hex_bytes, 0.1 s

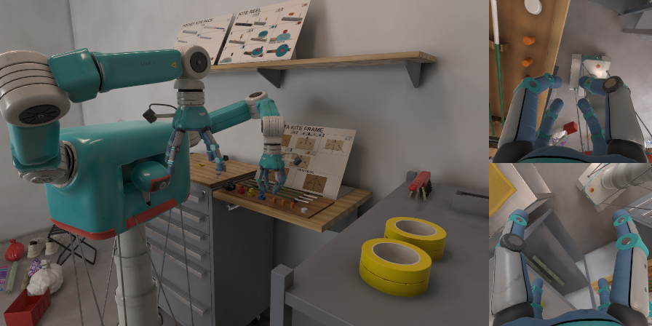R -116 162 676, 0 100 0, 47 0 88, 126, tips 0 -73 123, 72 0 123, 0 72 123, -72 0 123. L 92 334 1006, 0 100 1, 36 1 -93, 34, tips 0 24 123, 24 0 123, 0 -24 123, -24 0 123. Base. Camera 431, 0 24 97, 100 0 0

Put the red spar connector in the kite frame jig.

800800800800800800000800800800800800800800800800800800800800800800800800800B9A8008008008008008008008008008008008007E57F1878
